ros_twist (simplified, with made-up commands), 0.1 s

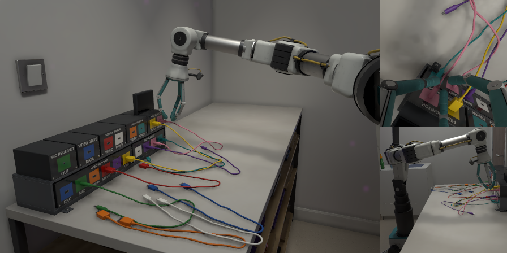R 700 -472 137, 21 -1 -98, -3 100 -1, 16, tips 0 -14 199, 13 8 199, -13 8 199. Base. Camera 199 549 393, 37 -89 -25, -93 -38 -1

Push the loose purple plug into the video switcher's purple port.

twist: {linear: {x: -0.169, y: -0.071, z: 0.013}, angular: {x: -0.09, y: -0.13, z: -0.31}}
gripper: {position: 0.010}
thumb: {thumb_x: 0.000, thumb_y: 0.019, thumb_z: 0.000}
index: {index_x: -0.016, index_y: -0.013, index_z: 0.000}
middle: {middle_x: 0.022, middle_y: -0.008, middle_z: 0.000}
cmd_vel: {linear: {x: 0.000, y: 0.000}, angular: {z: 0.00}}
